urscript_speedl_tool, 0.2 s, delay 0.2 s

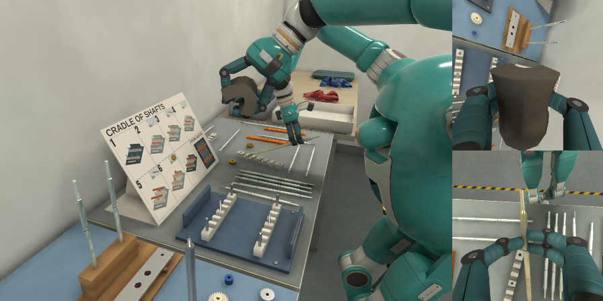R 260 427 951, 37 92 -10, -27 0 -96, 3, tips 0 -13 130, 12 6 131, -12 6 131. L 11 178 585, -63 78 5, -77 -63 9, 13, tips 0 13 138, 12 -18 142, -12 -17 142. Base. Camera 554, 0 43 90, 100 -1 0

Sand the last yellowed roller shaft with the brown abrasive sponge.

speedl(in_tool([-0.041, -0.084, -0.003, -0.04, -0.10, 1.71]), a=5) # right
rq_move(255) # right
set_thumb([0.000, 0.000, 0.000]) # right
set_index([0.000, 0.000, 0.000]) # right
set_middle([0.000, 0.000, 0.000]) # right
speedl(in_tool([0.238, 0.086, 0.059, 0.18, 0.07, 0.04]), a=5) # left
rq_move(226) # left
set_thumb([0.000, 0.019, 0.011]) # left
set_index([0.000, -0.014, 0.007]) # left
set_middle([0.000, -0.010, 0.006]) # left
set_base([0.000, 0.000, 0.00])
